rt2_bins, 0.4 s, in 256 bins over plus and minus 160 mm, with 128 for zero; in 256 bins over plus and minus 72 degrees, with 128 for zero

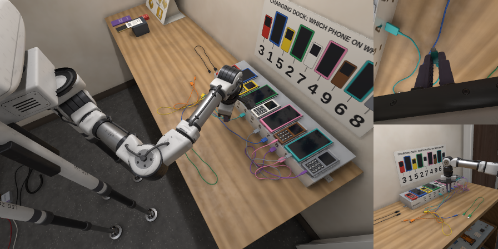R 736 -205 85, 1 0 -100, -73 -68 -1, 11. Base. Camera 458 -583 737, 15 55 -82, 89 -44 -13

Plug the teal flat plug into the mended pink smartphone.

0 155 66 141 128 128 190 243 128 128 128
